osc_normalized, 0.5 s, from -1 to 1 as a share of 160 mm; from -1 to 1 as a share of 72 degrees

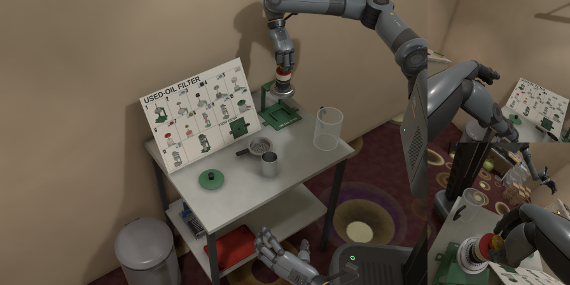R 491 -452 992, 1 0 -100, -40 92 0, 31, tips 17 24 123, 26 71 124, 6 71 124, -13 41 67. L 455 295 991, 23 -92 -31, -92 -10 -38, 96, tips 17 13 122, 29 -106 123, 6 -107 125, -18 -107 121. Base. Camera 478 924 1978, 15 -69 -71, -99 -16 -6

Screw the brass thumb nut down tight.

[-0.001, 0.001, 0.002, 0.003, 0.002, 0.059, 0.43, -0.006, -0.043, 0.011, 0.000, -0.002, 0.004, 0.000, 0.000, 0.006, 0.000, 0.000, 0.000, -0.001, -0.002, -0.001, 0.000, 0.000, 0.000, -1.00, 0.000, 0.000, 0.000, 0.000, 0.000, 0.000, 0.000, 0.000, 0.000, 0.000, 0.000, 0.000, 0.000, 0.000, 0.000]
